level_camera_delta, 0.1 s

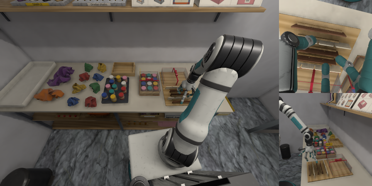R 375 702 512, 0 100 0, -74 0 68, 53, tips 0 -42 147, 112 -36 129, 18 25 147, -18 25 147, -112 -36 129. Base. Camera 854, 0 81 59, 100 0 0

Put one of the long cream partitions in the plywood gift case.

R503510504500514500480t500511500i501500500m493491500r507491500l499500500
